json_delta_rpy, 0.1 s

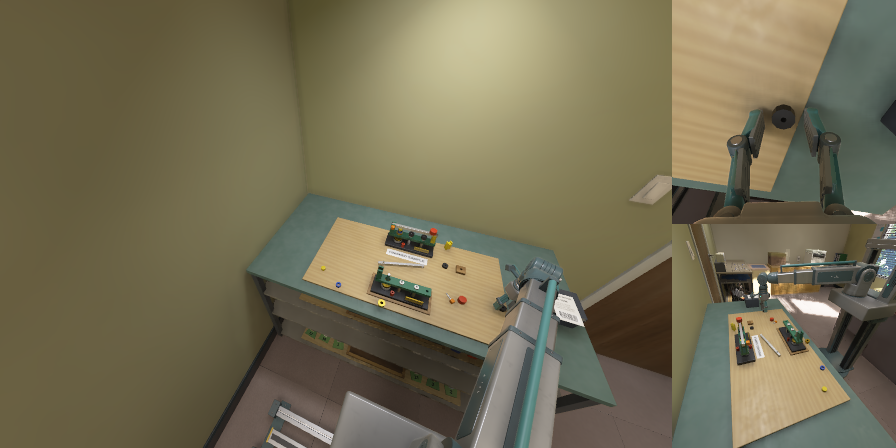R 646 -245 33, 1 0 -100, 31 -95 0, 43. Base. Camera 32 201 844, 68 27 -69, 37 -93 0

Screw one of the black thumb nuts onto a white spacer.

{}
